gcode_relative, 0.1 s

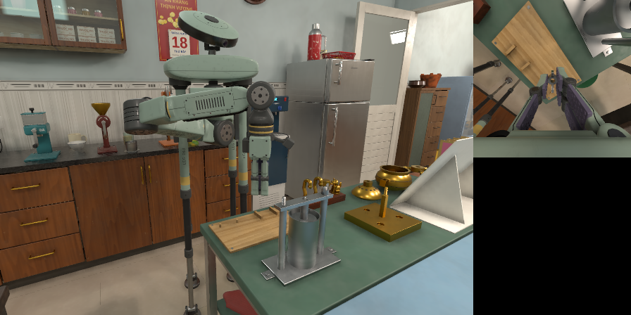R 634 59 136, 0 0 -100, 93 -37 0, 14. Base. Camera 1262 -141 397, -94 20 -26, 21 98 -1

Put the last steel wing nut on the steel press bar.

G91 G1 X15.9 Y-2.3 Z14.2 A0.1 B0.1 C10.1 S7.7
